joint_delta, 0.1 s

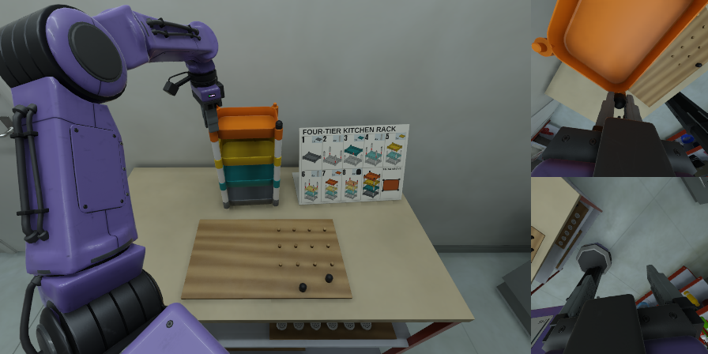R joints 165 -15 -52 100 52 -99 -23, 373 -453 475, 0 0 -100, 0 -100 0, 94. L joints 156 28 -19 73 10 -89 -21, 493 539 372, -1 0 -100, -37 -93 0, 21. Torso joints 833. Base. Head 38 44. Camera 116 51 734, 57 44 -69, 61 -79 0

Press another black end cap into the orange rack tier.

R500500500500500500500500 L497501500501498505498479 B500500500 E499500
